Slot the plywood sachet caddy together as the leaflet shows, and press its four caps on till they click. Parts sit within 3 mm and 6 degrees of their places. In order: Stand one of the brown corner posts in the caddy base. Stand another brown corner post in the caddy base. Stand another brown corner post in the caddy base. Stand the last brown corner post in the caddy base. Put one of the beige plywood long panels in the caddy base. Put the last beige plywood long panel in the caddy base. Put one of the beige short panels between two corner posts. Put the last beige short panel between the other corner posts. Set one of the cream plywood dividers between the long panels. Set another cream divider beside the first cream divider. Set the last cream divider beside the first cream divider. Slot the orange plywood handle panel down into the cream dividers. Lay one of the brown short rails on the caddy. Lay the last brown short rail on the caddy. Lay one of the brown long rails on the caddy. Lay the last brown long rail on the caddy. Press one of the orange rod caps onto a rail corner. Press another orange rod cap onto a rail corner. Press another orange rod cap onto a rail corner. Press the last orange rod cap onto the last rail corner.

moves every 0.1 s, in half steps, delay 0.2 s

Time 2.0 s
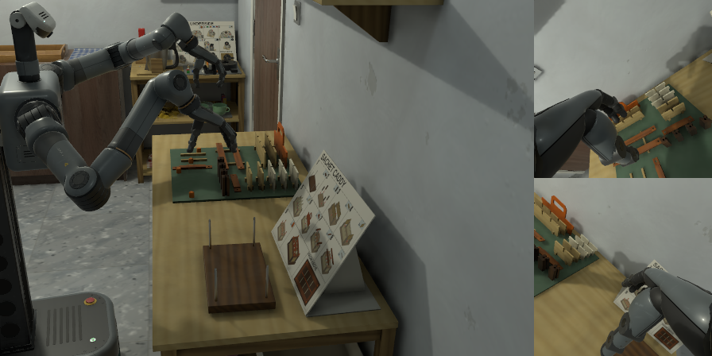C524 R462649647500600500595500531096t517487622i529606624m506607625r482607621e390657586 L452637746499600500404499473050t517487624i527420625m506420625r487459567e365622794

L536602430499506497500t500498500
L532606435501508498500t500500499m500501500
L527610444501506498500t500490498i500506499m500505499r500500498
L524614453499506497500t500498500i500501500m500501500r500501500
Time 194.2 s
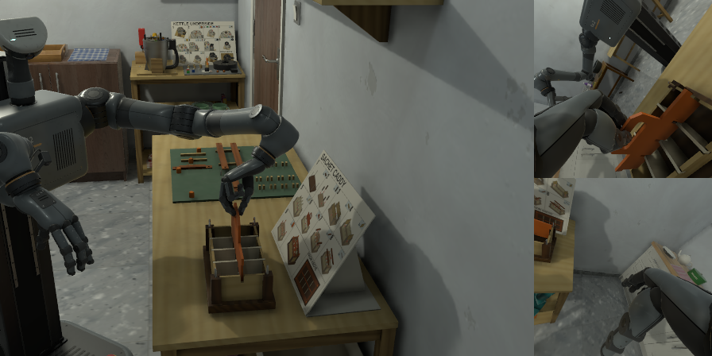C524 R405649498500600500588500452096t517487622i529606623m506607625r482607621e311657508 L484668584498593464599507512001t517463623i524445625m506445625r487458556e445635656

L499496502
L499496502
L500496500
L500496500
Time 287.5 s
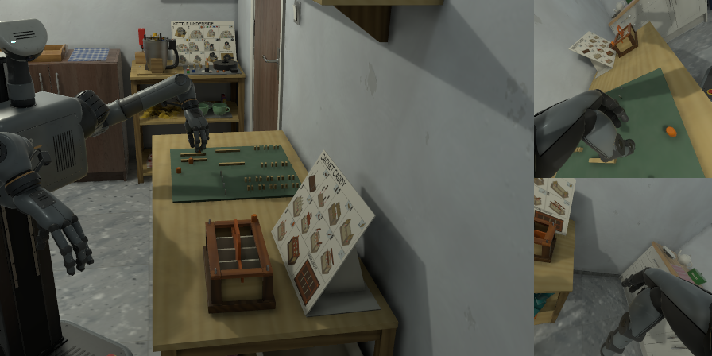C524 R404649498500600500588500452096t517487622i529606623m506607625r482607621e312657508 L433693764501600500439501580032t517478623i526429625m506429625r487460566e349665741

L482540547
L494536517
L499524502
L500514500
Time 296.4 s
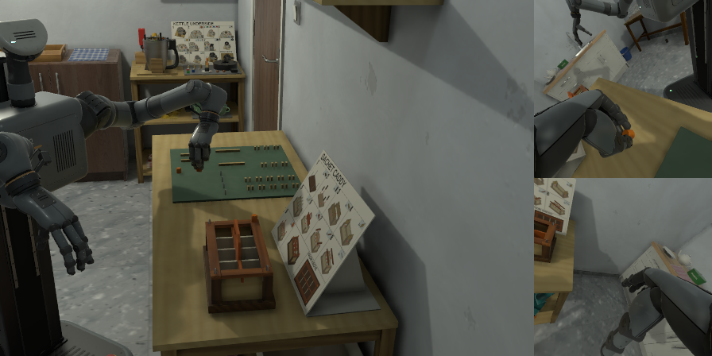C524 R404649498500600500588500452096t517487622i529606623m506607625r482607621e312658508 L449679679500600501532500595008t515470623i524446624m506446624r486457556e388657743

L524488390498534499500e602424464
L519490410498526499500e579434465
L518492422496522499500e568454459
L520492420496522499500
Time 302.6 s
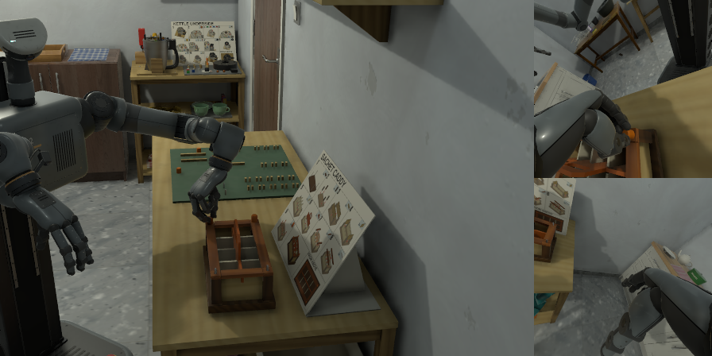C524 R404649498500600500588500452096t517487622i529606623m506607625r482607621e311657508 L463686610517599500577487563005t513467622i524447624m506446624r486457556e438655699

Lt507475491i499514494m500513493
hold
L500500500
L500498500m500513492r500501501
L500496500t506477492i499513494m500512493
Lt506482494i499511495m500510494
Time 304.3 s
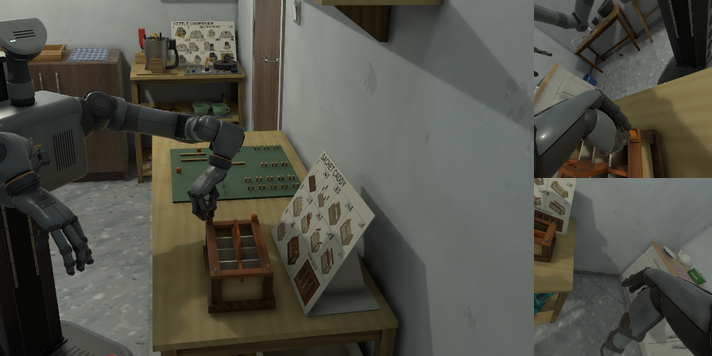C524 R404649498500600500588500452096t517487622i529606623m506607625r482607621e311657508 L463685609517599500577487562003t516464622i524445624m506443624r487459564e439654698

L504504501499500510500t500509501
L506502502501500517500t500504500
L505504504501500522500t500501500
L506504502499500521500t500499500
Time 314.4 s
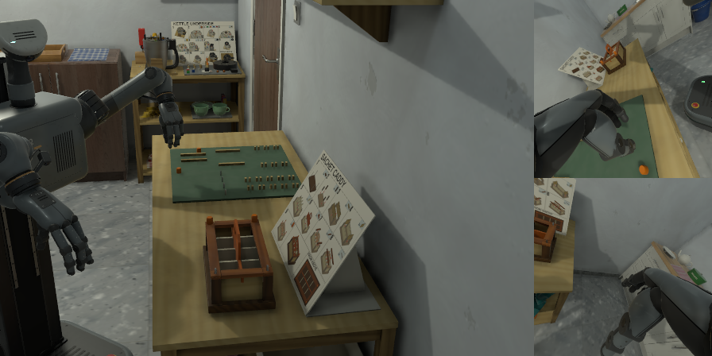C524 R404649498500600500588500452096t517487622i529606623m506607625r482607621e312658508 L417685743500600499442501582032t517477624i526429625m506429624r487460567e334673730

L506562519503496499500
L503542505503498499500
L500524500
L499512502
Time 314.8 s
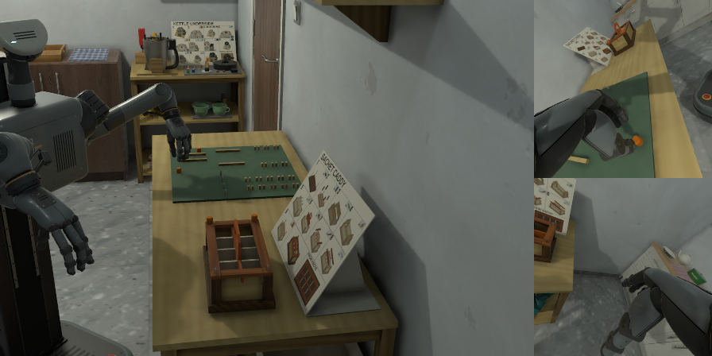C524 R405649498500600500588500452096t517487622i529606623m506607625r482607621e312658508 L420701751500600499436501577032t517477624i526429625m506429624r487460567e335676727

L499506502
L500504500
hold
hold
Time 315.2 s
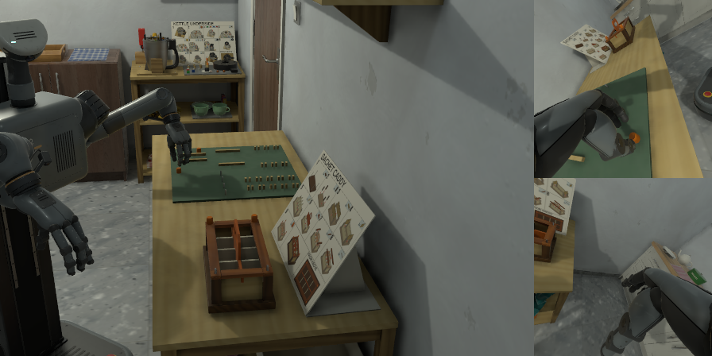C524 R405649498500600500588500452096t517487622i529606623m506607625r482607621e312658508 L421703751500600500436500577032t517477624i526429625m506429624r487460567e335677727

L498502499
L496514501504500501500
L494526500506498502500
L496528501
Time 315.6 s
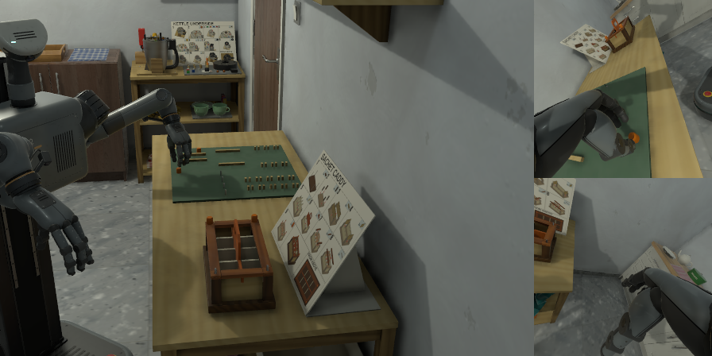C524 R405649498500600500588500452096t517487622i529606623m506607625r482607621e312658508 L420705751500600501436499577032t517477624i526429625m506429624r487460567e335677726

L498522499
L500514500
hold
hold
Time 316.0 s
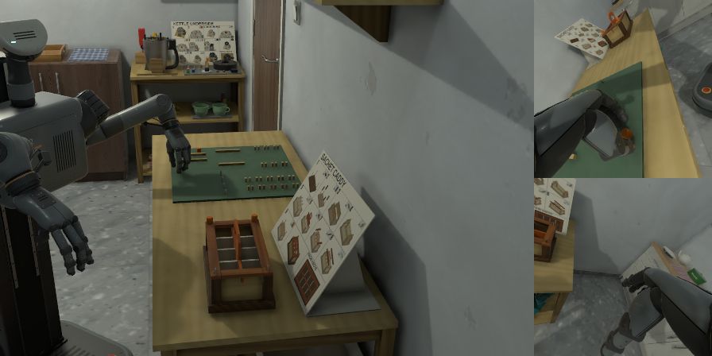C524 R405649498500600500588500452096t517487622i529606623m506607625r482607621e312658508 L420709751500600502435498576032t517477624i526429625m506429624r487460567e334678725

L500500500
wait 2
Lt500495500i500505500m500504500
hold
Lt500495500i500505500m500504500
Lt500495500i500505500m500504500
Li500505500m500504500
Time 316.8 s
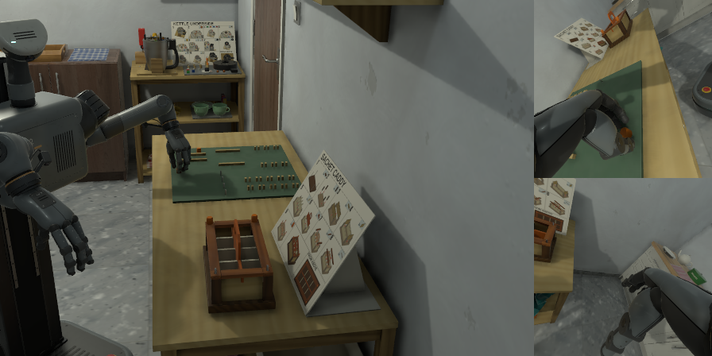C524 R405649498500600500588500452096t517487622i529606623m506607625r482607621e312658508 L420710751500600502435498576024t517473624i525433625m506432624r487460567e334678725

Lt500496500i500505500m500504500
Lt500495500i500505500m500505500
Lt500495500i500505500m500505500
Lt500495500i500505500m500505500
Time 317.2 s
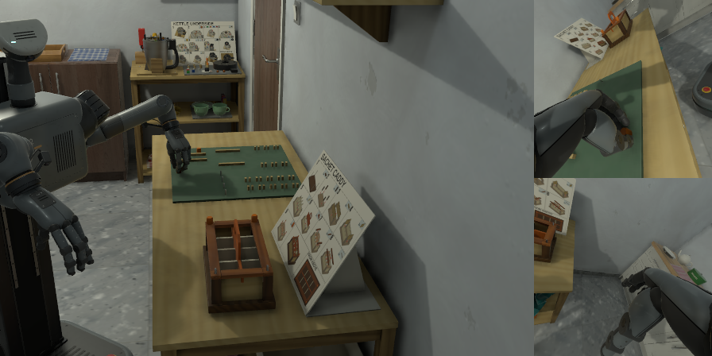C524 R405649498500600500588500452096t517487622i529606623m506607625r482607621e312658508 L420710751500600502435498576014t517469624i525439625m506437624r487460567e334678725

Lt499500500i499505500m500499500
Lt500496498i500501499m500501499
Lt500491497i500503498m500504498r500500499
Lt501488496i500503498m500506498r500500497
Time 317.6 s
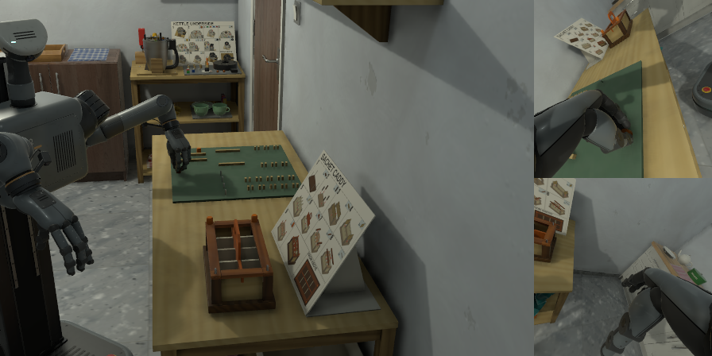C524 R404649498500600500588500452096t517487622i529606623m506607625r482607621e312658508 L420709751500600502435498576010t517467624i524443625m506439625r487460567e334678725

Lt501490497
L500494500t501493499i500502500m500504499r500500497
L500482500r500500497
L505462497t500495499m500505498r500500497
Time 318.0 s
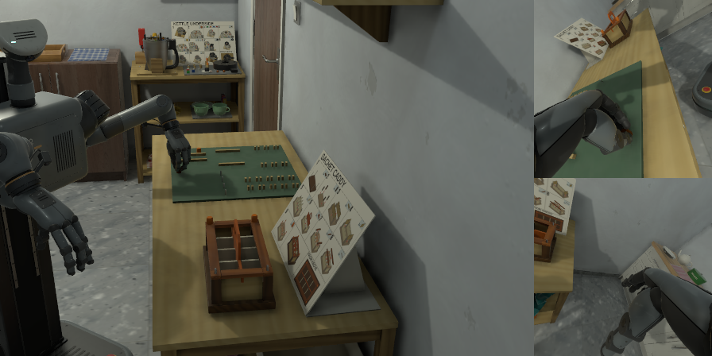C524 R404649498500600500588500452096t517487622i529606623m506607625r482607621e312658508 L420709751500600502435498576007t517465623i524444624m506439625r487460564e334678725

L512442489
L529430470500506500500t500494498i500503499m500506498r500499498
L552424446500514500500
L571426425500522500500
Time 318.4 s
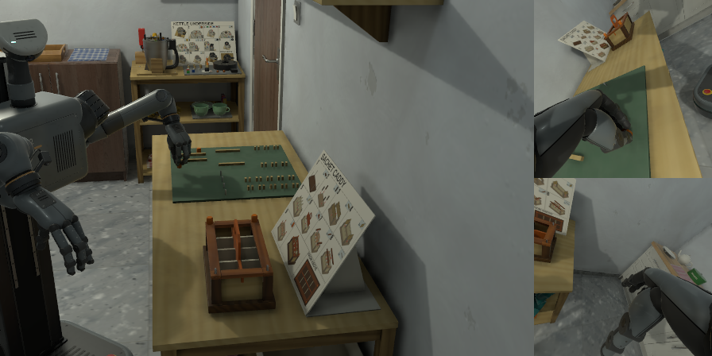C524 R404649498500600500588500452096t517487622i529606623m506607625r482607621e312658508 L421700749499600503436498577006t517464624i524444624m506440625r487460561e336676729

L576434411500526500500t500493498
L576442405498528499500i500501500r500500501
L574450398498530499500
L571454395498532499500
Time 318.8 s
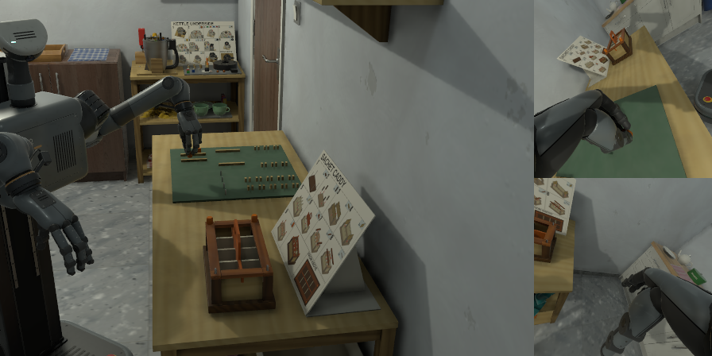C524 R405649498500600500588500452096t517487622i529606623m506607625r482607621e312658508 L436685732500600503450497586005t517464624i524445624m506440625r487459560e351672737

L567458392498534499500
L567460387498536499500
L564462384496536499500e609456509
L558466382496536499500e607446502
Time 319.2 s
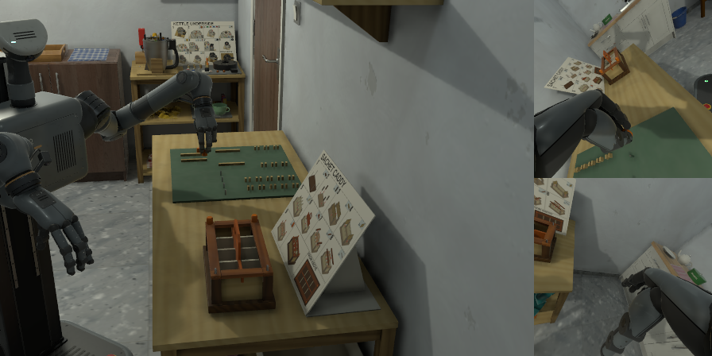C524 R405649498500600500588500452096t517487622i529606623m506607625r482607621e312658508 L452675709500600502473498596005t517464624i524445624m506440625r487459561e374666743

L554468381498536499500
L551470378498534499500
L548472373496534499500
L540476380496532499500
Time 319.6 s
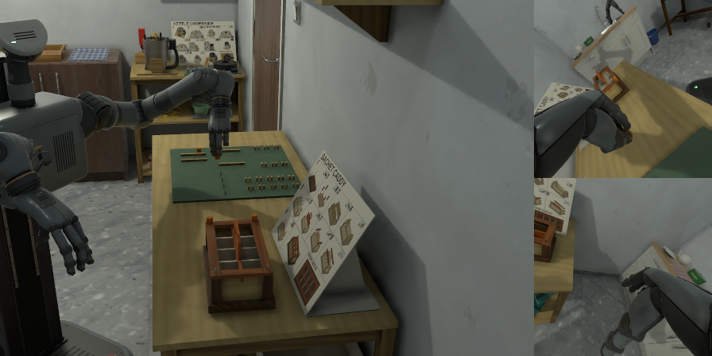C524 R405649498500600500588500452096t517487622i529606623m506607625r482607621e312658508 L464668683499600502500498600005t517464624i524445625m506440625r487459561e398652741

L532478397496526499500
L528482408497520497500
L526484408496518499500e575504440
L526486397496520499500e583538420
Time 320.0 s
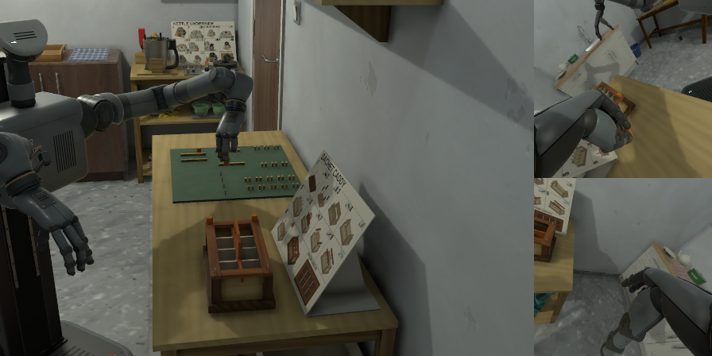C524 R405649498500600500588500452096t517487622i529606623m506607625r482607621e312658508 L472663659499600501521499598005t517464624i524445625m506440625r487459561e416638732

L524486384498520499500e584536406
L521484372498512499500
L517484367498506499500
L512488363
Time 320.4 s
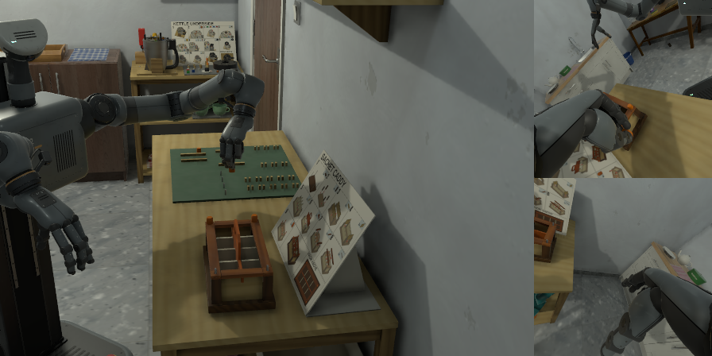C524 R405649498500600500588500452096t517487622i529606623m506607625r482607621e312658508 L478659633499600500534500594005t517464624i524445625m506440625r487459561e434644713

L509492364499502497500
L505494363
L499498363
L495504363
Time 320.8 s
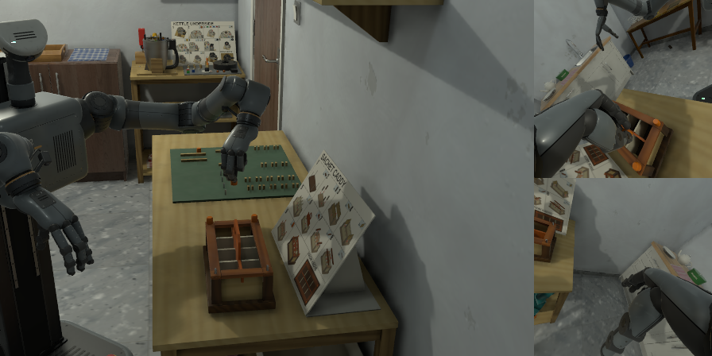C524 R405649498500600500588500452096t517487622i529606623m506607625r482607621e312658508 L480657608499600501536500593005t517464624i524445625m506440625r487459561e444645689

L490510364
L486518365
L481528367
L477542372
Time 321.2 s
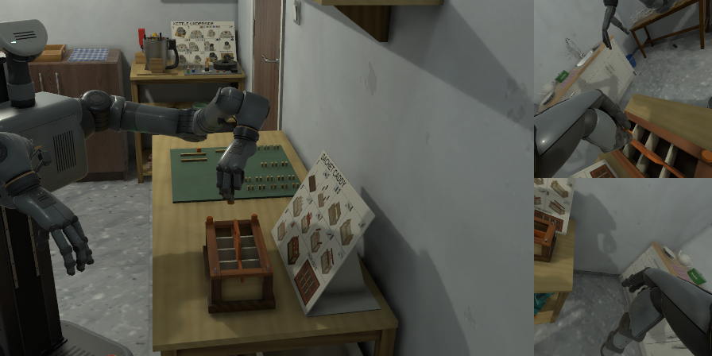C524 R405649498500600500588500452096t517487622i529606623m506607625r482607621e312658508 L479658578499600501536500593005t517464624i524445625m506440625r487459561e446642664

L476556389t499494498m500506497e478498413
L480568420e479512442
L489570452e486520466
L496560480
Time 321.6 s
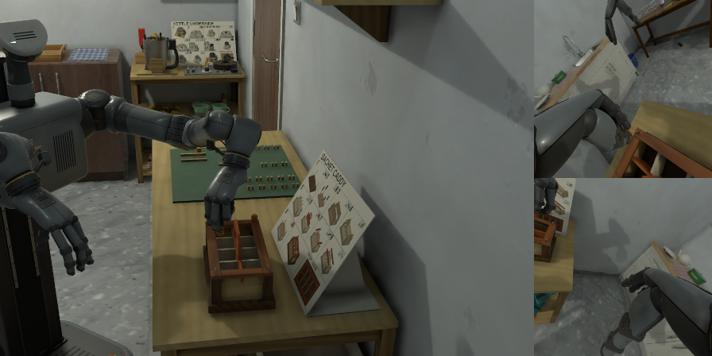C524 R404649497500600500588500452096t517487622i529606623m506607625r482607621e312657508 L474668553499600501536499593005t517464624i524445624m506440625r487459561e441641646

L500542494
L498526499
L498516499
L500510500
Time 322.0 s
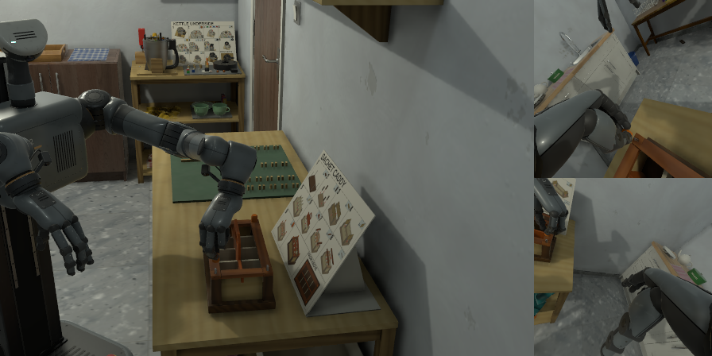C524 R405649498500600500588500452096t517487622i529606623m506607625r482607621e312658508 L473679548499600500536500593005t517464624i524445624m506440625r487459561e440645644

L502506501
hold
L499502502
hold
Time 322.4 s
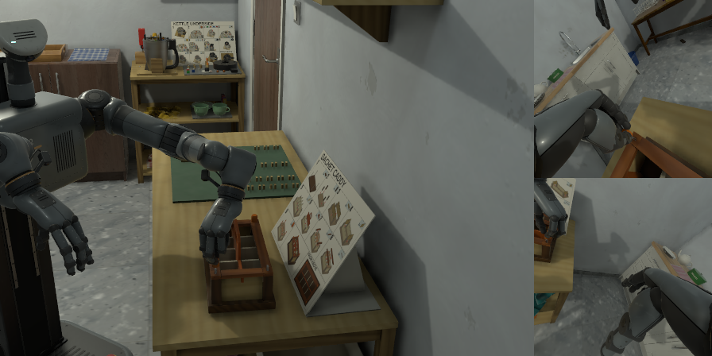C524 R405649498500600500588500452096t517487622i529606623m506607625r482607621e312658508 L473681548499600500536500593005t517464624i524445624m506440625r487459561e440646644

L500500500
hold
hold
L500504500
L500508500496500501500
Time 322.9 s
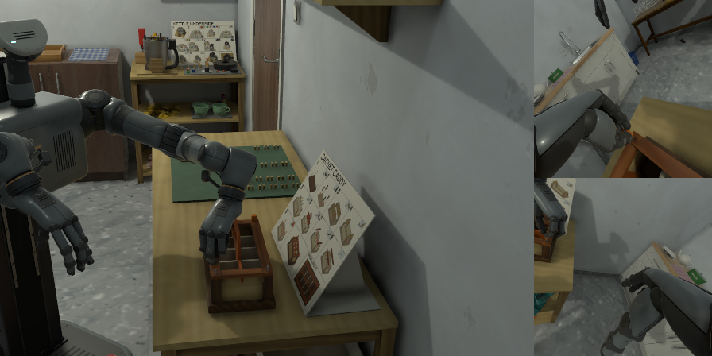C524 R405649498500600500588500452096t517487622i529606623m506607625r482607621e312658508 L473681548499600500536501593005t517464624i524445624m506440625r487459561e440646644

L500510500
L502508501496500501500
L502510501496500501500
L500512500
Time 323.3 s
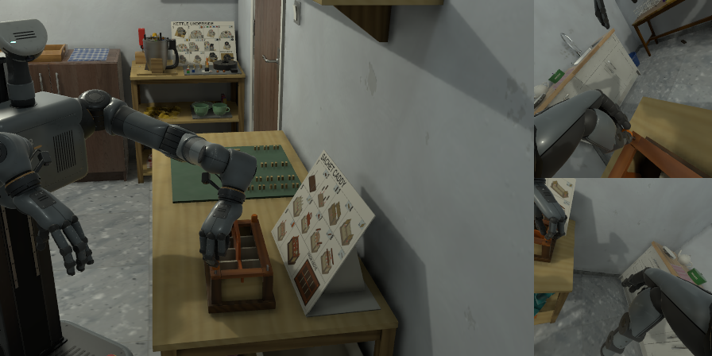C524 R405649498500600500588500452096t517487622i529606623m506607625r482607621e312658508 L473683548499600498536503593005t517464624i524445624m506440625r487459561e440648645

L500518500
L500524500
L502526501
L501524503
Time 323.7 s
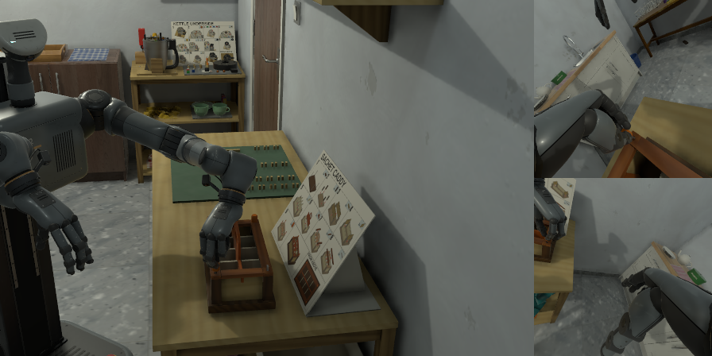C524 R404649498500600500588500452096t517487622i529606623m506607625r482607621e312657508 L473684548499600495536505593006t517464623i524445624m506439625r487459561e440649646

Lt501494498i500501499m500504499
hold
L504516501
Lt501494499m500505499
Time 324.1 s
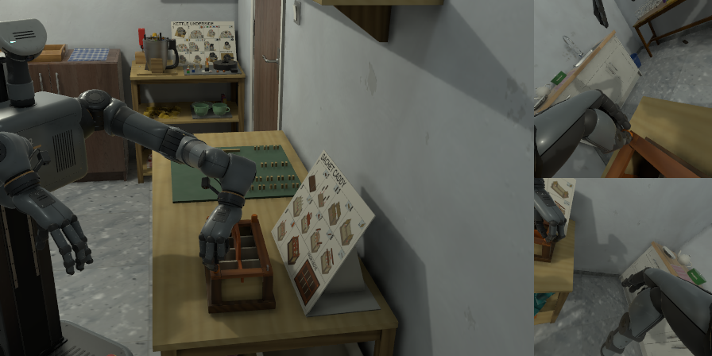C524 R404649498500600500588500452096t517487622i529606623m506607625r482607621e312658508 L473685548500600495536505593004t517463623i524445624m506439624r487459561e440650646

hold
L501510503
L501504503
L504502501
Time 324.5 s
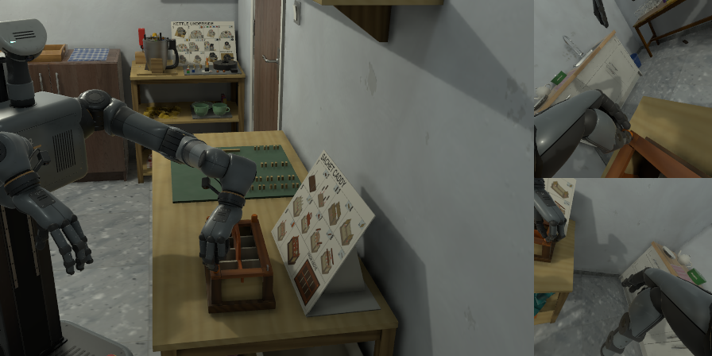C524 R404649498500600500588500452096t517487622i529606623m506607625r482607621e312658508 L473685548499600495536505593004t517463623i524445624m506439625r487459561e440650646

L502502501
L500500500
hold
Li500501500
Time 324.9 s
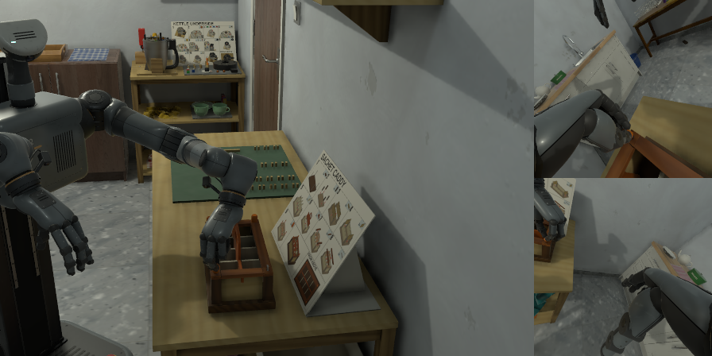C524 R404649498500600500588500452096t517487622i529606623m506607625r482607621e312658508 L473685548499600496536504593003t517462623i524445624m506439625r487459561e440649646

Lt500495498i500501500
hold
Li500501500m500506498
hold
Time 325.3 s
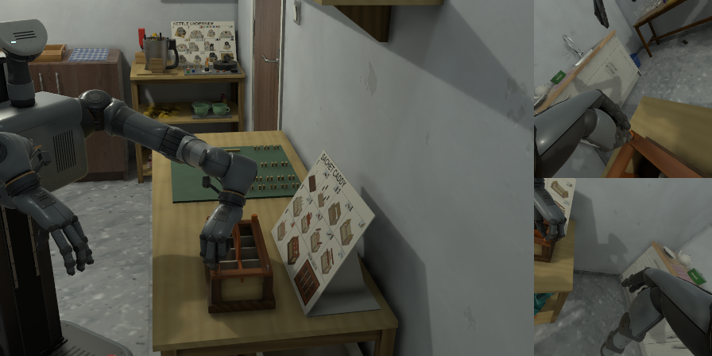C524 R404649498500600500588500452096t517487622i529606623m506607625r482607621e312657508 L473684548499600496536504593002t517461623i524446624m506439625r487459561e440649646

hold
L501502503501500503500t501494498r500500499
Lt501493498i500502499
L502502501501500503500t501495499i500501500
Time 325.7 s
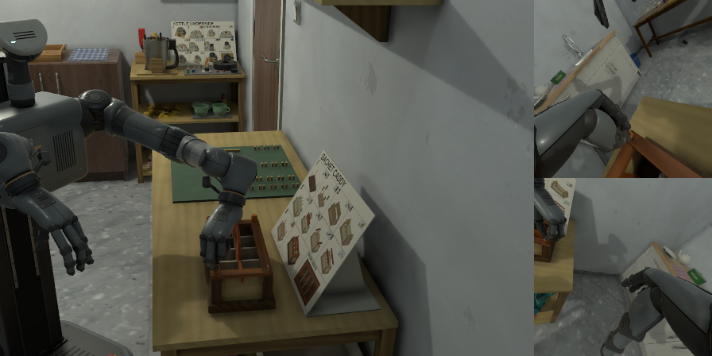C524 R404649498500600500588500452096t517487622i529606623m506607625r482607621e312657508 L473684548498600496536504593002t517461623i524447624m506439625r487459560e440649646

Lt500496499m500505498
L499502502501500503500r500500501
hold
L502502501501500503500
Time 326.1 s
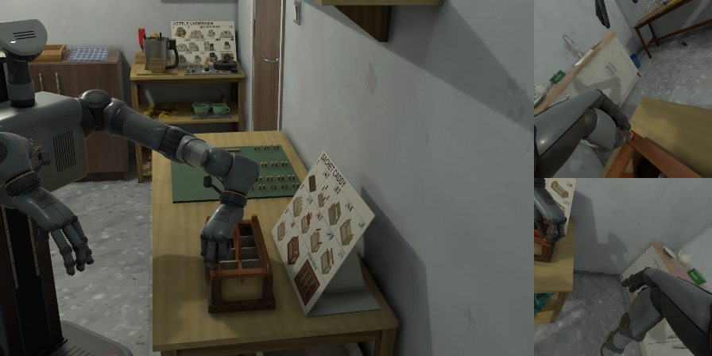C524 R404649498500600500588500452096t517487622i529606623m506607625r482607621e312658508 L473684548497600496536505593001t517461623i524447624m506439626r487459560e439649645

L502502501501500504500
hold
L502502501501500503500
hold
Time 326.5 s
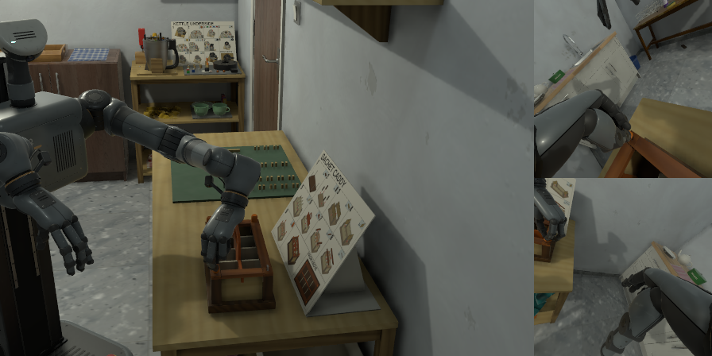C524 R404649498500600500588500452096t517487622i529606623m506607625r482607621e312658508 L473684548495600496536505593001t517461623i524447624m506439626r487459561e439648644

L499502502501500503500
L499502502
L502502501501500503500
hold
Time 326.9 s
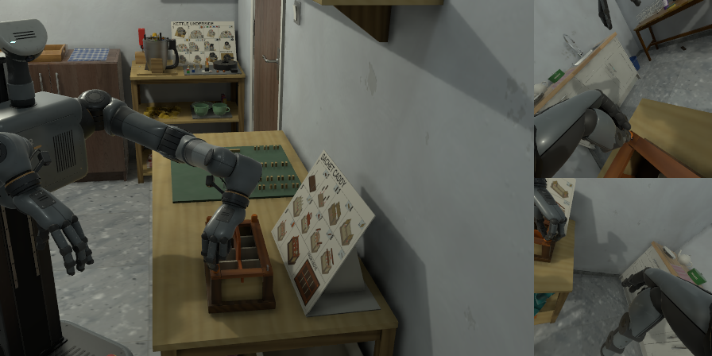C524 R404649498500600500588500452096t517487622i529606623m506607625r482607621e312658508 L473684548493600497536505593001t517461623i524447624m506439626r487459561e439648643

L499502502501500503500
hold
L500502500501500503500
L502502501501500504500
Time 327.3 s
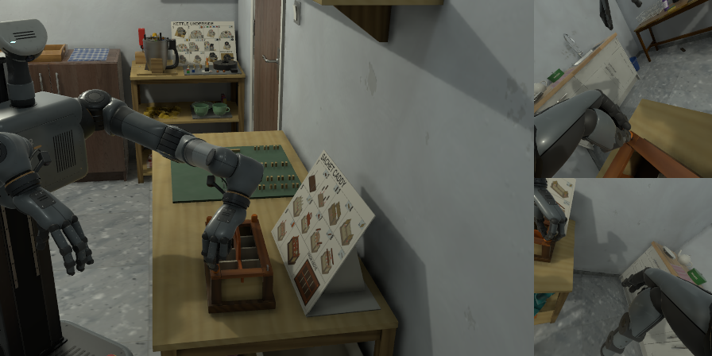C524 R404649498500600500588500452096t517487622i529606623m506607625r482607621e312658508 L473684548492600497536505593001t517461623i524447624m506439626r487459561e439647642

hold
hold
L499502502501500503500
hold
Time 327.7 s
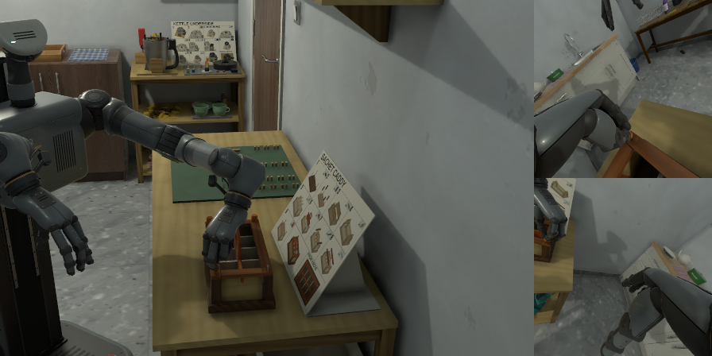C524 R404649498500600500588500452096t517487622i529606623m506607625r482607621e312658508 L474684548490599497536506593001t517461623i524447624m506439625r487459561e438647641

L502502501501500503500
hold
L499502502501500503500
hold
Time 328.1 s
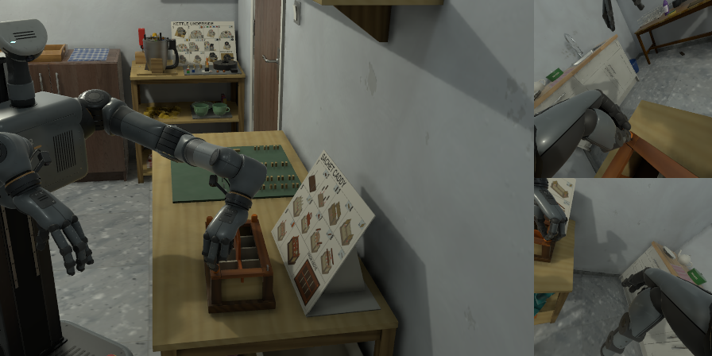C524 R404649498500600500588500452096t517487622i529606623m506607625r482607621e312658508 L474684548488599498536506593001t517461623i524447624m506439625r487459561e438646640

L502502501501500503500
L502502501501500504500
hold
hold
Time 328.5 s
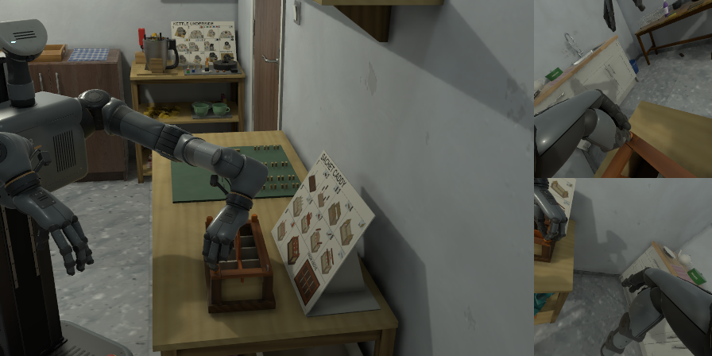C524 R404649498500600500588500452096t517487622i529606623m506607625r482607621e312658508 L474684548486599498536507593001t517461623i524447624m506439625r487459561e437645639

L499502502501500503500
hold
L502504501501500503500
L502504501501500503500
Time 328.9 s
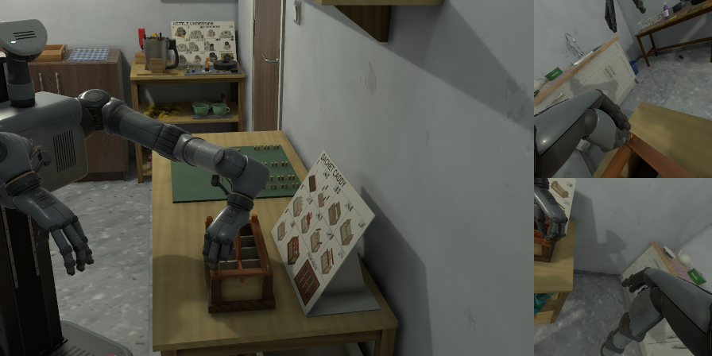C524 R404649498500600500588500452096t517487622i529606623m506607625r482607621e312658508 L473684548484599499536507593001t517461623i524447624m506439625r487459561e437645638

L499502502501500503500
L499504502
L502510501
L502516501
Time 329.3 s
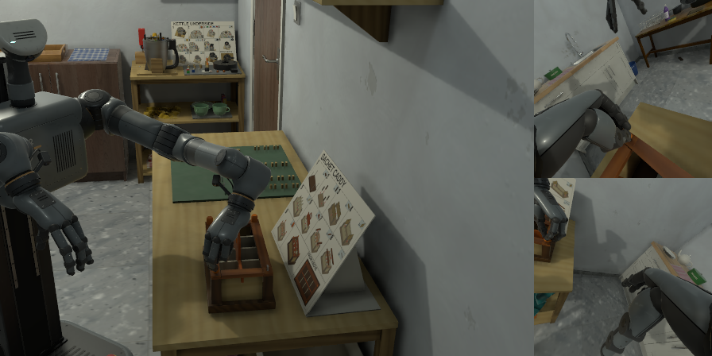C524 R404649498500600500588500452096t517487622i529606623m506607625r482607621e312658508 L473684548483599499536507593001t517461623i524447624m506439625r487459561e437644637

L501518503
L501520503
hold
hold
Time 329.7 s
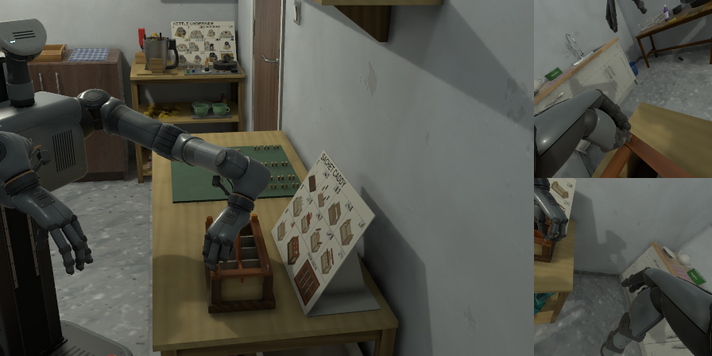C524 R404649498500600500588500452096t517487622i529606623m506607625r482607621e312657508 L473685548483599498536508593001t517461623i524447624m506439625r487459561e437644637

L502516501
L502512501
L501510503
L501508503
hold
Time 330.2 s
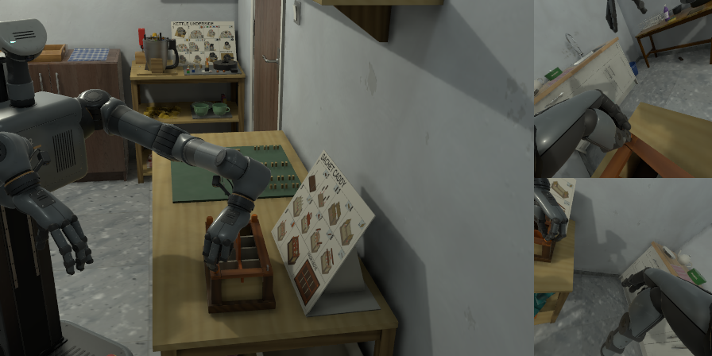C524 R404649498500600500588500452096t517487622i529606623m506607625r482607621e312658508 L473685548483599498536508593001t517461623i524447624m506439625r487459561e437644637

hold
hold
hold
L502508501504500501500
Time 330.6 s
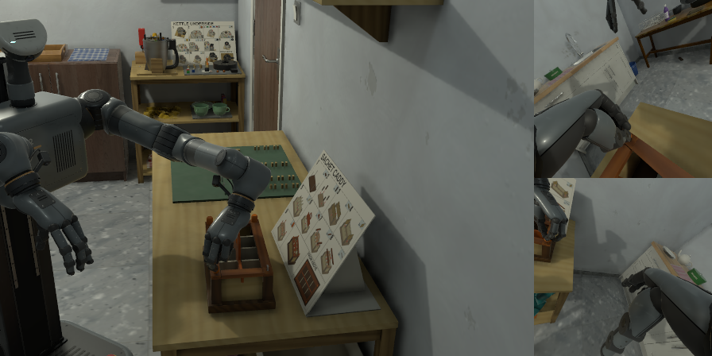C524 R404649498500600500588500452096t517487622i529606623m506607625r482607621e312658508 L473685548483599499536508593001t517461623i524447624m506439625r487459561e437644637

hold
L501508503504500501500
L501508503504500501500
L501510503
